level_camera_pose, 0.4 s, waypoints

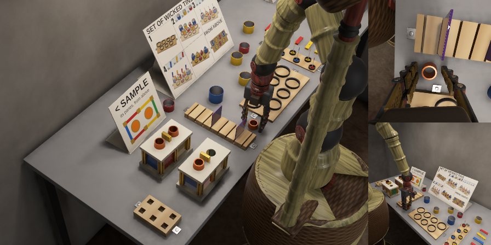R 287 1366 1262, 0 100 -1, -90 1 44, 54. Base. Camera 1398, 2 74 68, 100 -2 0
R572842566500600499410501544054 B500500500

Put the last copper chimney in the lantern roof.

R572841566500600499410500544025 B500501500
